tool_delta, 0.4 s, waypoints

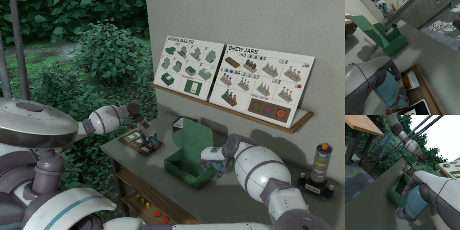R 118 776 929, 4 97 24, -74 -13 66, 25, tips 21 27 153, 22 89 155, 9 55 93. L -191 909 1345, 7 99 8, -77 0 63, 14, tips 24 -35 134, 25 -84 136, 9 -54 93. Camera 918, -3 46 89, 100 7 0

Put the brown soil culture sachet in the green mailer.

R499502501500500500501t500501500i500501500m500499499 L502505506499499500487t500492500i502512500m500500500
